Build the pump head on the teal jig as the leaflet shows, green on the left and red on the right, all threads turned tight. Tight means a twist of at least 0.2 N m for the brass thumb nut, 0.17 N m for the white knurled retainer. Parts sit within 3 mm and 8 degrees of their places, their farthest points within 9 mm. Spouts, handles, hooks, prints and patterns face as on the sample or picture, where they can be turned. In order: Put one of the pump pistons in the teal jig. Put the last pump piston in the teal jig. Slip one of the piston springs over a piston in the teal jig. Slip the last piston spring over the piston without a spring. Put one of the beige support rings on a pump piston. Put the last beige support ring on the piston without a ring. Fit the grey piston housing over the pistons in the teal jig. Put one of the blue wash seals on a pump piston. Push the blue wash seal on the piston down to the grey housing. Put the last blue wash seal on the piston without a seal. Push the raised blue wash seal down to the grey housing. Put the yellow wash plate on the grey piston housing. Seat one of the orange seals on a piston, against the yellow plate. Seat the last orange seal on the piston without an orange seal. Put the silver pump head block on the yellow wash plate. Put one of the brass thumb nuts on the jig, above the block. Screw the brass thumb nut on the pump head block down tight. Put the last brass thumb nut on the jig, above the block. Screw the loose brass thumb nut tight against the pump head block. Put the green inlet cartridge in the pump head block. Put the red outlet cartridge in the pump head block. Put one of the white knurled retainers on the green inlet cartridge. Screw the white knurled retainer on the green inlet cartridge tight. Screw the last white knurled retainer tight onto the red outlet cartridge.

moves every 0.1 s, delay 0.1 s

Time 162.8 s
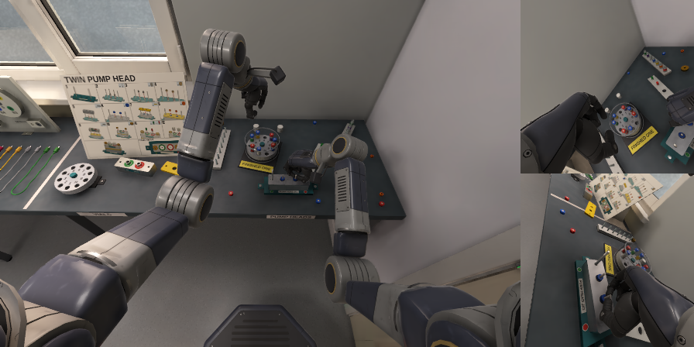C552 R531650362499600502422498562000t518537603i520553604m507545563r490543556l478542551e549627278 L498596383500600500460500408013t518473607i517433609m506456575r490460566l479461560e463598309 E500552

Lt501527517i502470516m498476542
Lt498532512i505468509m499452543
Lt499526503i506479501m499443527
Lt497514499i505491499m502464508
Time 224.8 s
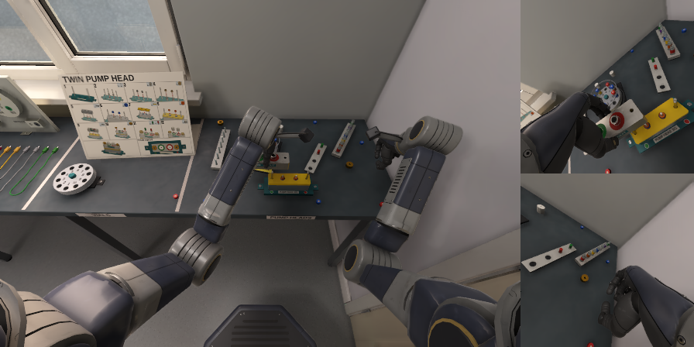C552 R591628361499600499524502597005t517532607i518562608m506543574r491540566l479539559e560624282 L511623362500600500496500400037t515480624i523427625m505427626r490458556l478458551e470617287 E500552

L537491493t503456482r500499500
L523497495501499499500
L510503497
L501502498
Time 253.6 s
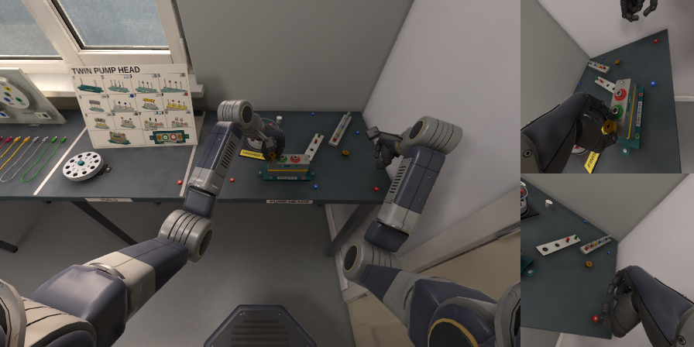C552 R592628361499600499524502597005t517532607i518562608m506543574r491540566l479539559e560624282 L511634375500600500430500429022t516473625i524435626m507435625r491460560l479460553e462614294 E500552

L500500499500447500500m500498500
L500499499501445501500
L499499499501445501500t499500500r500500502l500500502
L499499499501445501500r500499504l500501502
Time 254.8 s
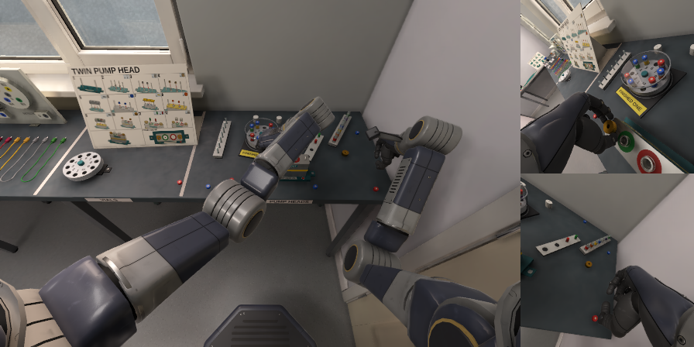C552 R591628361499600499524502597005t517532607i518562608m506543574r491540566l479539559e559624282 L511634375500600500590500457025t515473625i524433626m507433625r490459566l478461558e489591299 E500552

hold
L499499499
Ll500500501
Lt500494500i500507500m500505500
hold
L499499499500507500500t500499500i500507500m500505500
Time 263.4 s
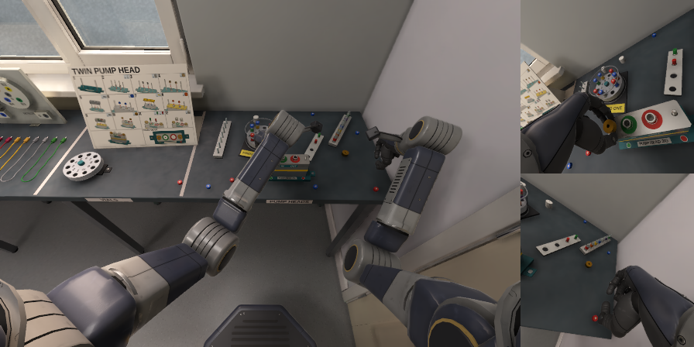C552 R591628361499600499524502597005t517532607i518562608m506543574r491540566l479539559e560624282 L511634375501600500548500412024t516473624i524434626m507434625r490460561l478460555e478610291 E500552

L499498499500457501500
L499498499500463501500
L499499499500470500500t499499500i500506500m500505500r500500504l501501504
L499498499500484500500
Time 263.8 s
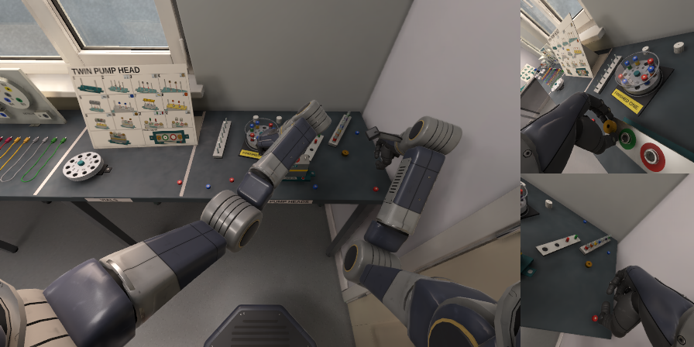C552 R591628361499600499524501597005t517532607i518562608m506543574r491540566l479539559e559624282 L511634375500600500588500452024t515473624i524435626m507434626r490460563l478461556e488593298 E500552

L498499498500500500500t500499500i499506500m500506500
L499499498500517500500t501497499i499502499m500501499
L499499498500529500500t501492498i499503498m499502498r500499499l500499499
L499500498500535499500t500487497i499505498m499504498r500500497l501500497
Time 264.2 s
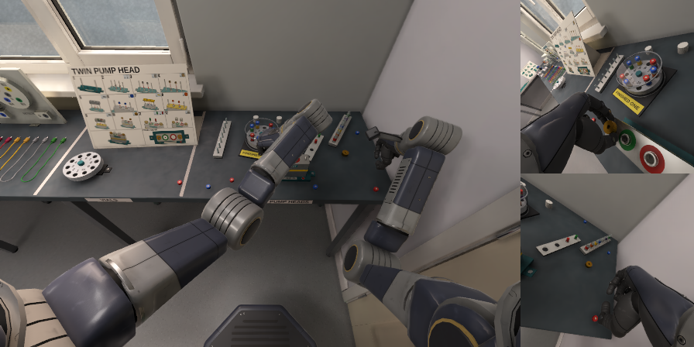C552 R591628361499600499524502597005t517532607i518562608m506543574r491540566l479539559e560624282 L511634375500600500581500441021t516473624i524437626m507437626r490460566l479461559e487596297 E500552

L499500499500543499500i499507498m500505498l501500497
L499500499500550499500r500500497l501500497
L499500499500554499500r500500497
L499499499500555500500r500500497l500500498
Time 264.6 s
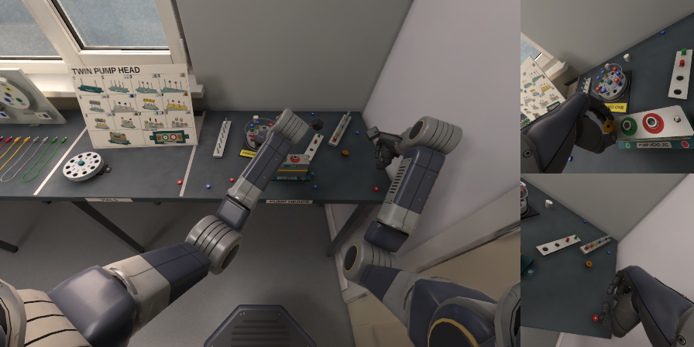C552 R591628361499600499524502597005t517532607i518562608m506543574r491540566l479539559e560624282 L511634375501600500517499401018t516471624i524437625m506437625r490460562l479461555e473614289 E500552

L500499499500555500500r500500497l500500498
L500500499500555499500
L499499498500555499500r500499497l500499498
L499499498500551499500t500492498i499504499m500503499r500499499
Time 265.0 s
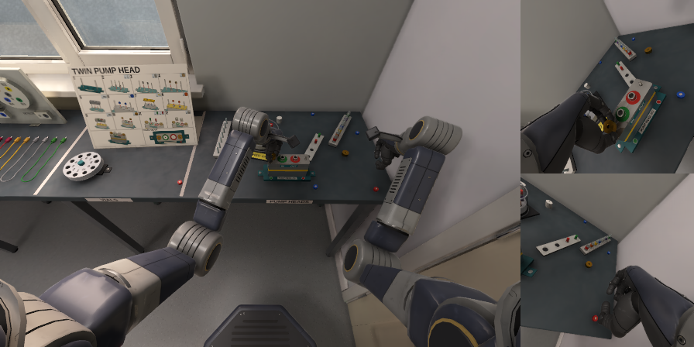C552 R592628361499600499524502597005t517532607i518562608m506543574r491540566l479539559e560624282 L511634375500600500448500415018t515471624i524438625m506437625r490460559l479461553e466616290 E500552

L499499499500532499500t500497500i500502500m500501500r500500501l500500501
L500499499500508499500t500501500i500499500m500499500
L500499498500479500500t500502500i500498500m500498500
L500500498500456501500m500497500
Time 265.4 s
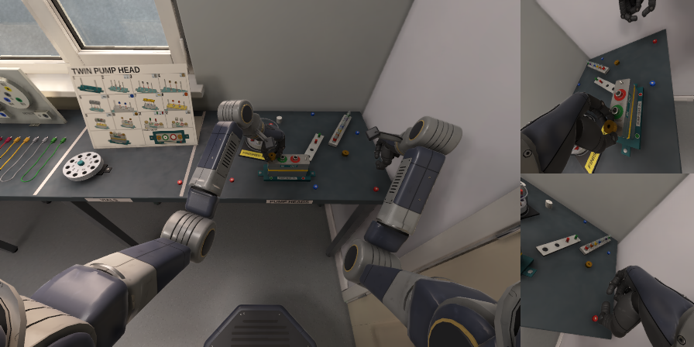C552 R592628361499600499524501597005t517532607i518562608m506543574r491540566l479539559e560624282 L511634375500600500429500430022t516473625i524436626m506436625r491460559l479460554e463614293 E500552

L499500499500447501500t500501500
L499499499500445501500i500499500
L500499499501445501500
L499499500501445501500
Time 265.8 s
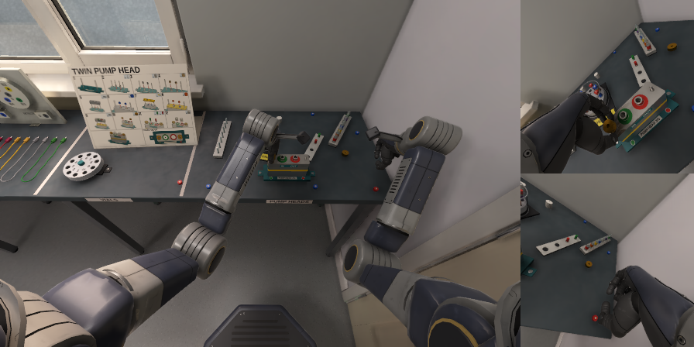C552 R591628361499600499524502597005t517532607i518562608m506543574r491540566l479539559e560624282 L511634375501600499501499400025t516474625i524434626m506434625r491460559l479460554e471616289 E500552

L499499499501445501500i500499500r500500501l500500501
L499498499501446501500t500499500r500500503l500500502
L499498499500453501500r500499503l500500503
L499498499500461501500r500499503l500500503
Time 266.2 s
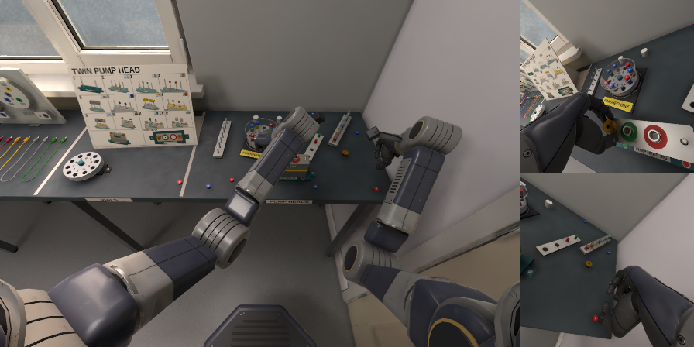C552 R591628361499600499524501597005t517532607i518562608m506543574r491540566l479539559e560624282 L511634375501600500565500424025t516473625i524434626m506434625r491460561l478461555e480607292 E500552

L499499499500466501500r500500502
L498499498500478501500r499500502
L498498498500491500500l501500501
Lr500500501
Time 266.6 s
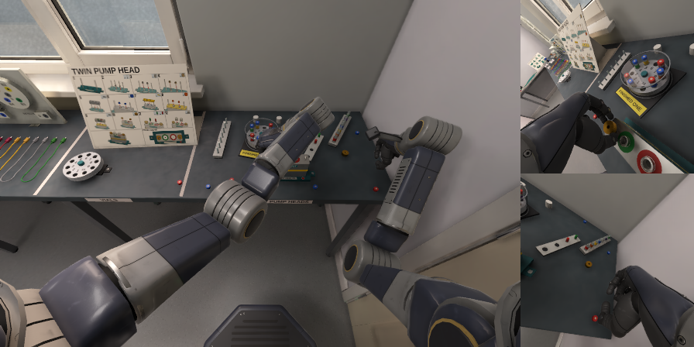C552 R591628361499600499524502597005t517532607i518562608m506543574r491540566l479539559e559624282 L510634375500600500590500457025t516473625i524433626m506434625r490459564l478461558e489590299 E500552

L499499498
Lt499500500
hold
Lt500494500i500506500m500505500r500500501l500500501
hold
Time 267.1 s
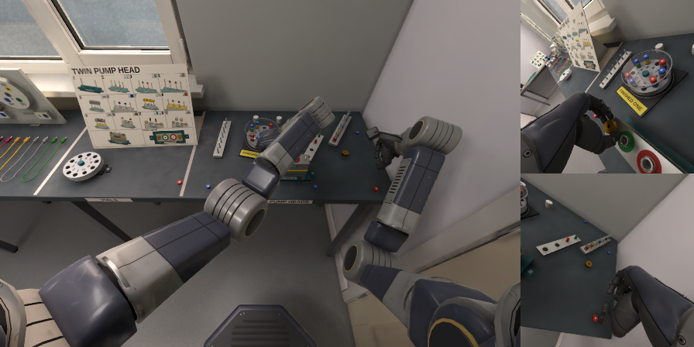C552 R591628361499600499524502597005t517532607i518562608m506543574r491540566l479539559e560624282 L511634375500600500590500457023t515472625i524435626m506435625r490460565l479461559e489590299 E500552

L499500499500506500500t500499500i499507500m500505500
L499500499500519500500t500495499i499503499m500501499
L499500499500530500500t501490497i499504498m500503498r500500499l500500499
L499500498500536499500t501486496i499506498m500504498r500500497l500500497
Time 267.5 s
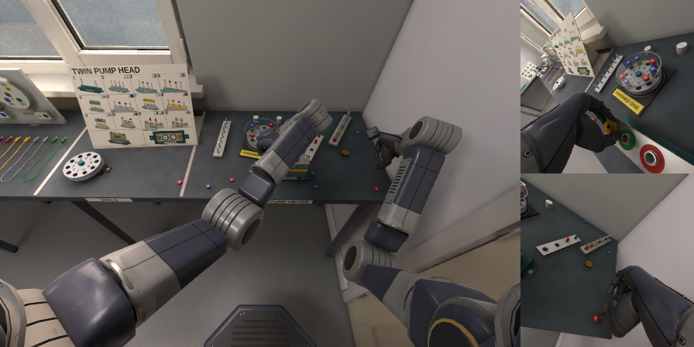C552 R591628361499600499524502597005t517532607i518562608m506543574r491540566l479539559e560624282 L511634375500600500581500441020t515472625i524437626m506437625r490460566l479461559e487596297 E500552

L499500499500544499500t501486496i499507498m500505498
L499500499500551499500r500500497l501499497
L499500499500554499500r500500497l501499498
L499500499500555500500l501499498
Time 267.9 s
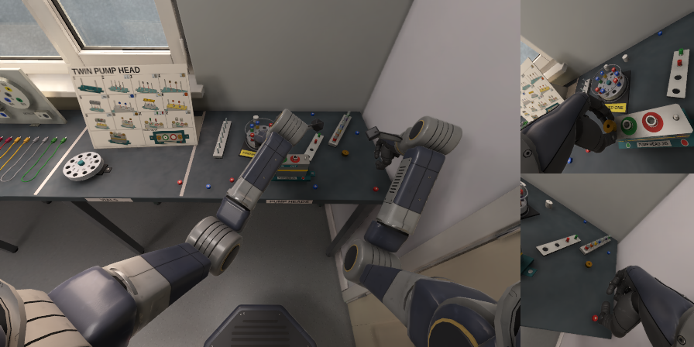C552 R591628361499600499524502597005t517532607i518562608m506543574r491540566l479539559e560624283 L511634375501600500515499401018t515470625i524437626m507437625r490460562l479460555e474614289 E500552

L499500499500555500500r500500497l500500498
L500500499500555499500
L500499499500555499500r500499497l500500498
L499499499500549499500t500491498i499505499m500504499r500500498
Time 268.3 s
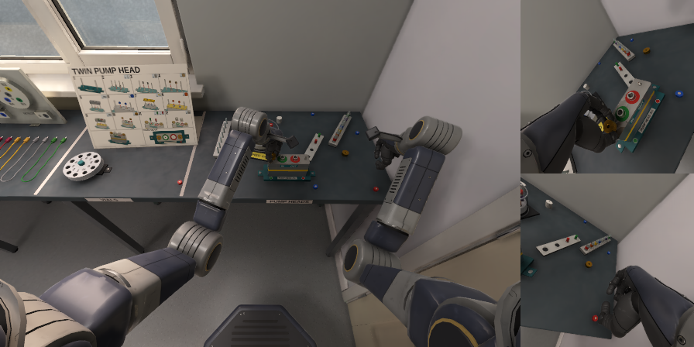C552 R592628361499600499524501597005t517532607i518562608m506543574r491540566l479539559e560624283 L511634375500600500438500422018t515470625i524437626m507437625r491459559l479460553e465615292 E500552

L500499499500529499500t500497500i500501500m500501500r500500501l500500501
L500499499500505499500t500501500i500499500m500499500
L500500498500477500500t500501500i500497500m500497500
L500500498500455501500t500502500i500496500m500496500
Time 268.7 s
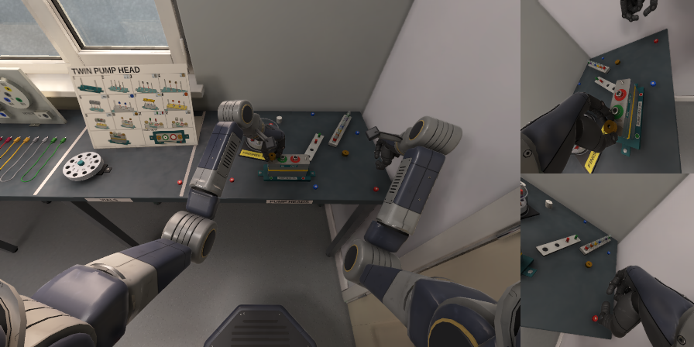C552 R592628361499600499524502597005t517532607i518562608m506543574r491540566l479539559e560624282 L511634375500600500430500429022t515472625i524436626m507435625r491459560l479460554e464614293 E500552

L500499498500447501500
L500499499501445501500
L499499499501444501500t500500499m500501500r500500502l500500502
L499498500501444501500i499500499m500501500r499500503
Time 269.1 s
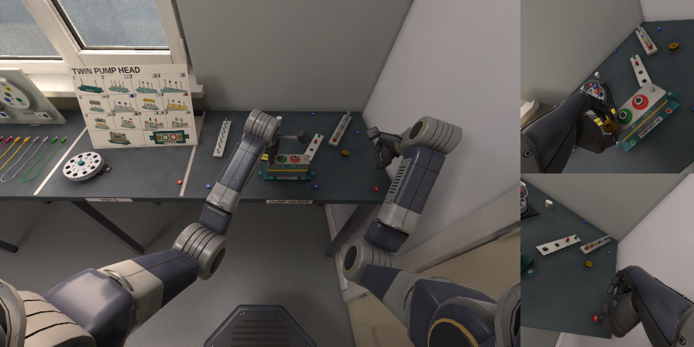C552 R591628361499600499524502597005t517532607i518562608m506543574r491540566l479539559e560624282 L511634375501600499503499400026t515474625i524433626m507433625r491459560l479460554e471616289 E500552

L499498500501445501500r499500504
L500498499501447501500l500500502
L499498498501454501500r500500502
L499498499500461501500r500500502l500500502
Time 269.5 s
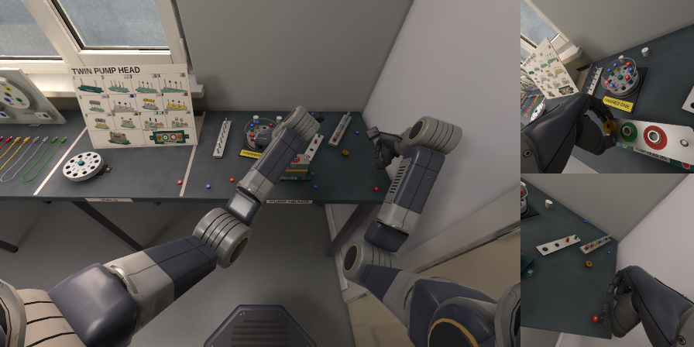C552 R591628361499600499524501597005t517532607i518562608m506543574r491540566l479539559e560624282 L511634375501600500571500430025t515473624i523433625m507434625r490460564l478460557e484603294 E500552

L499499499500466501500t500497500i500503500m500503500r500500502l501501502
L498498498500479501500t500496500i500504500m500505500l501501502
L498499498500495500500t500496500i500504500m500505500
L499500499500512500500t500501500i500504500m499500500
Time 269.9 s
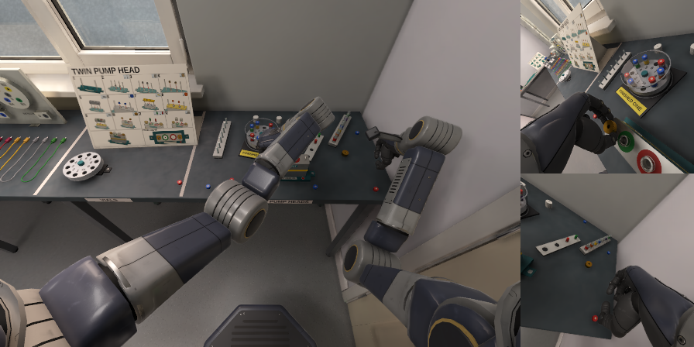C552 R591628361499600499524502597005t517532607i518562608m506543574r491540566l479539559e559624282 L511634375500600500590500456021t515472624i523436625m507436626r490460566l479461559e489591298 E500552

L499500498500526500500i500505500m500499499
L499500498500533499500t500495499i500501500m500503499
L499500498500541499500t500490498i499503499m500506499r500500498l500500498
L499500499500549499500t500488497i499505498m500507498r500500497
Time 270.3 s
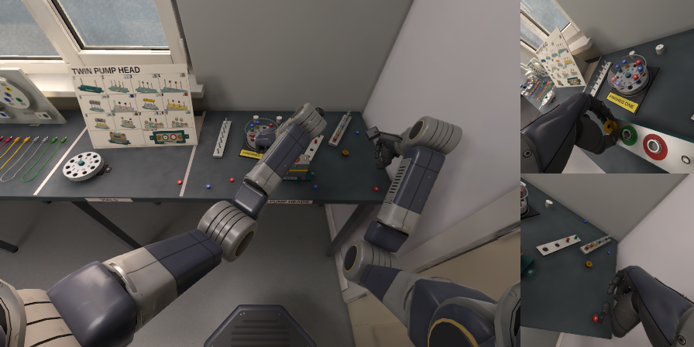C552 R591628361499600499524502597005t517532607i518562608m506543574r491540566l479539559e560624282 L511634375500600500559500419020t516472624i524437626m506437625r490460566l479461559e481607292 E500552

L499500499500554500500t500491498i499504498m500505498l501500497
L500500499500555500500t500491498i499505498r500500497
L500500499500555499500t500490497m500505498r500500497l501499498e472512501
L499499498500555499500t500489497m500506498l500500498
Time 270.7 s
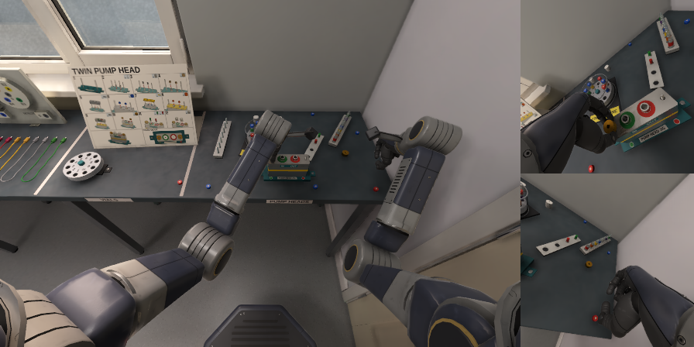C552 R592628361499600499524501597005t517532607i518562608m506543574r491540566l479539559e560624283 L511634375500600500482500402019t516471624i523437625m506438625r490460562l479460556e469616289 E500552

L499499498500555499500r500500497l500500498
L500499499500554499500t499490498l500500498
L500499499500538499500t500496499i500502499m500502499r500500499l500499500
Lt500500499i500499500m500499500r500500502l500500501
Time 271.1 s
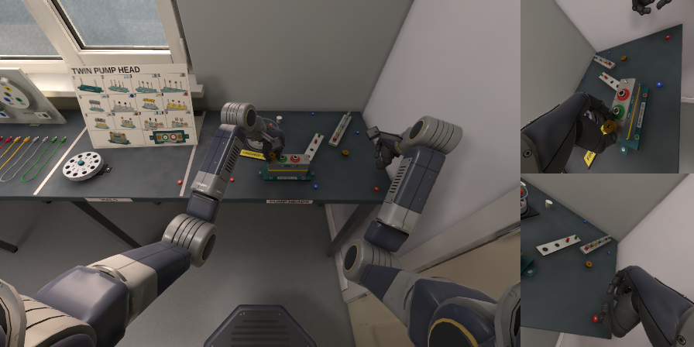C552 R592628361499600499524501597005t517532607i518562608m506543574r491540566l479539559e560624282 L511634375500600500424500435019t516471624i523437625m507438625r490460559l479460554e463614294 E500552

L499499498500487500500t500501500i500498500m500498500r500500502
L500499498500462500500t500501500i500498500m500498500
L500500498500449501500t500501500
L500500499500446501500
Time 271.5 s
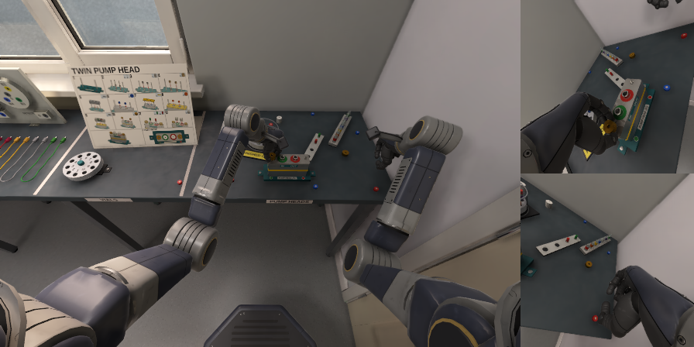C552 R592628361499600499524501597005t517532607i518562608m506543574r491540566l479539559e560624282 L511634375500600500455500411023t516473624i524435625m507435625r490460561l478460555e465616290 E500552

L499499499500445501500
L499499500501444501500
L499499499501444501500t500499500
L499498499501445501500m500499500l501500501
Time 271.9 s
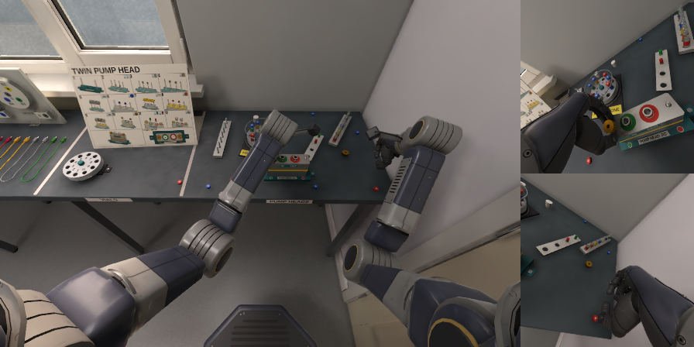C552 R591628361499600499524502597005t517532607i518562608m506543574r491540566l479539559e560624282 L511634375501600500535499406024t516473624i524434625m507435625r490460561l478460555e476612290 E500552

L499498499501451501500r500500501
L499498499500460501500
L498499499500464501500
L498499498500473501500
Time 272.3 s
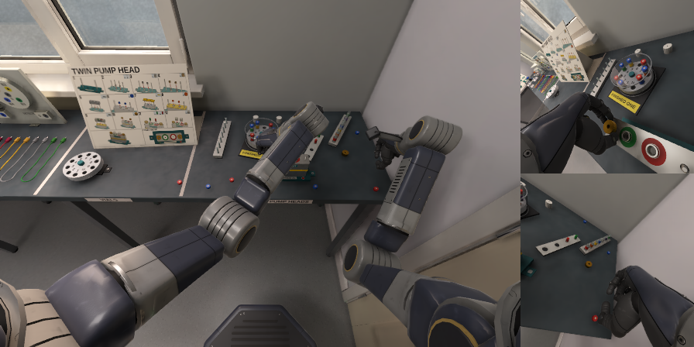C552 R591628361499600499524501597005t517532607i518562608m506543574r491540566l479539559e560624282 L511634375500600500581500441024t516473624i524434625m507434625r490460562l479460556e485600295 E500552

L499498498500488500500
L499499498
hold
L498500499500500500500l500500501
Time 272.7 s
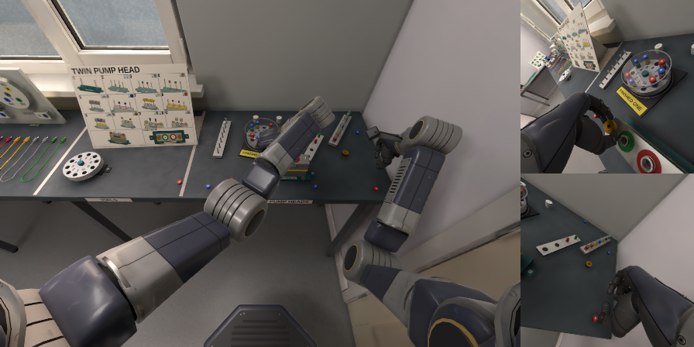C552 R591628361499600499524501597005t517532607i518562608m506543574r491540566l479539559e560624282 L511634375500600500590500456024t516473624i524434625m507434625r490460562l479460556e489590299 E500552

L499499499
hold
Lt499500500i500504500m500505500r500500504l500501503
hold
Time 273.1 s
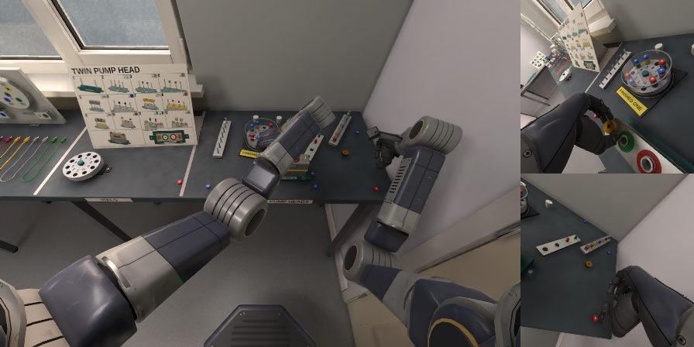C552 R591628361499600499524502597005t517532607i518562608m506543574r491540566l479539559e560624282 L511634375500600500590500456023t516473624i524435625m507435625r490460563l479461557e489590299 E500552

L498500499500508500500i500504500m500505500
L499500499500522499500t500497500i500500499m500501499
L499500498500531499500t500492498i500501499m500502498r500499498l500499499
L499500498500537500500t500488497i499503499m499504498r500500497l501500497
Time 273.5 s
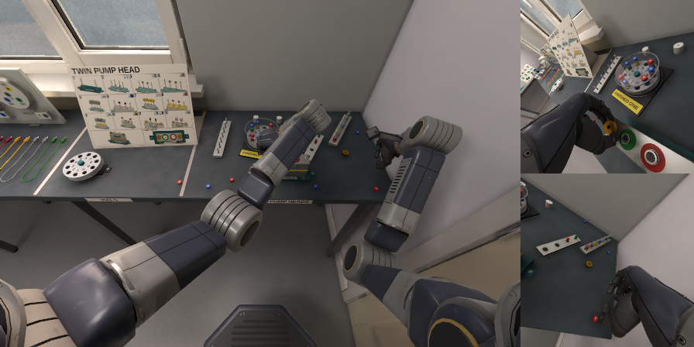C552 R591628361499600499524502597005t517532607i518562608m506543574r491540566l479539559e560624282 L511634375500600500575500434021t516472624i524436625m507436625r490460566l478461559e485601295 E500552

L499500499500545500500i499505499m499505498r500500497l501499497
L499500499500552499500t499491498r500500497
L499500499500555499500t499493498i500504499r500500497l501499498
L499499499500555499500t500492498r500500497l500500498
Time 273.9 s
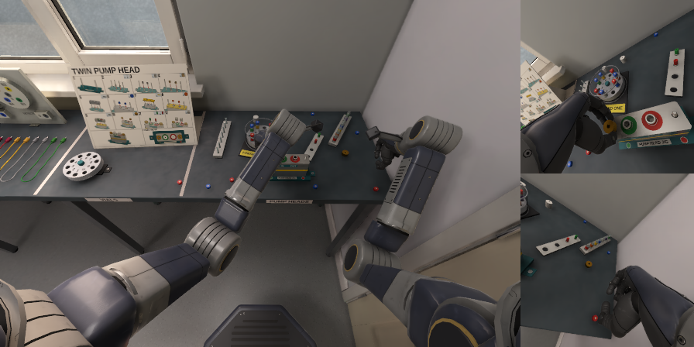C552 R591628361499600499524502597005t517532607i518562608m506543574r491540566l479539559e560624283 L511634375500600500510500401019t516471624i524437625m506437625r490460562l479460556e473615289 E500552

L499499499500555500500t500490498i499505499r500500497l500500498
L499500499500555499500r500500497l500500498
L499499499500554499500m500506498l500499498
L499499499500546499500t500494498i500503499m500503499l500500499
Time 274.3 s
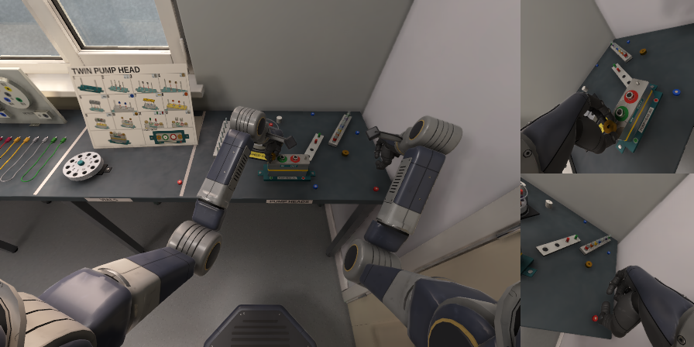C552 R592628361499600499524501597005t517532607i518562608m506543574r491540566l479539559e560624283 L511634375500600500435500424019t516471624i523437625m506437625r491460558l479460553e464615292 E500552

L499499499500525499500t500499500i500501500m500501500r500500501l500500501
L499499499499499500500t500501500i500499500m500499500
L500500499499471500500t500501500i500498500m500498500
L500500498500453501500
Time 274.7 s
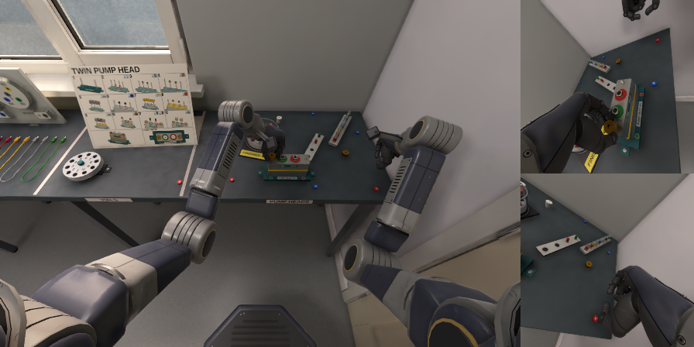C552 R592628361499600499524502597005t517532607i518562608m506543574r491540566l479539559e560624282 L511634375500600499433500426022t516473624i524436625m506436625r491460559l479460554e464615293 E500552

L500499498501446501500
L499499499501445501500
L499499500500445501500
L499499500500444501500
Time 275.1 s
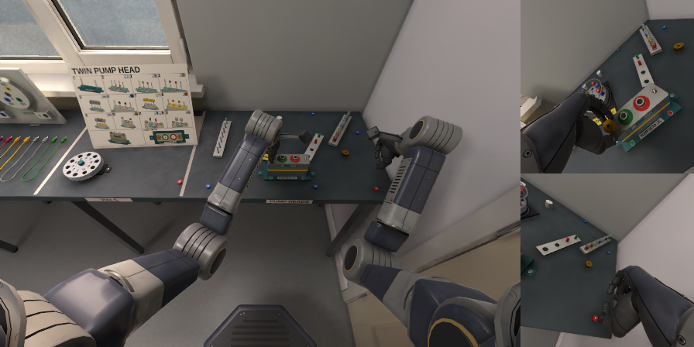C552 R591628361499600499524502597005t517532607i518562608m506543574r491540566l479539559e560624283 L511634375501600499507499400023t516473624i524434625m506435625r491460559l479460554e472615289 E500552

L499499499501444501500
L500498499501448501500
L499497499501456502500
L499498499500463501500
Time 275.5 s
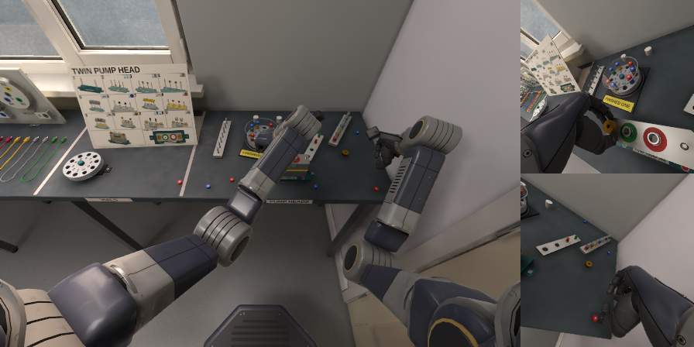C552 R591628361499600499524501597005t517532607i518562608m506543574r491540566l479539559e560624282 L511634375500600500573500432023t516473624i524435625m506435625r491460559l479460554e484602294 E500552

L499499499500469500500t499494500i500504500m501505500r500500507l500501506
L498498498501482501500
L498499498500497500500t499500500i500505500m501500500
L499500498500515499500t500496499i500501500m500502499
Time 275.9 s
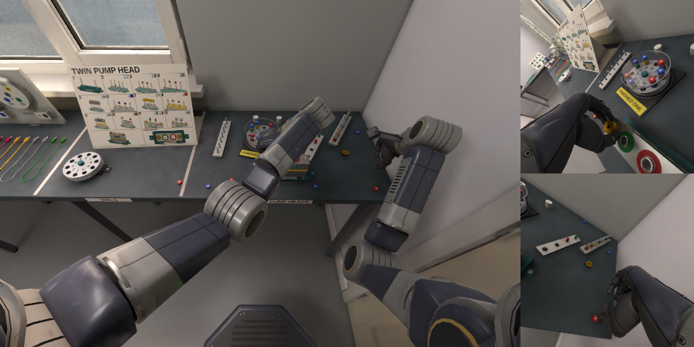C552 R591628361499600499524502597005t517532607i518562608m506543574r491540566l479539559e559624282 L511634375500600500589500455021t515472625i524437626m507436626r491460566l478461560e489591298 E500552

L499500498500528500500t501491498i499502499m499504498r499500498l501500499
L499499498500535500500t501486496i499504498m499507497r500500497l501500497
L499499499500542500500i499506498r500500497
L499500499500550499500r500500497l501500497
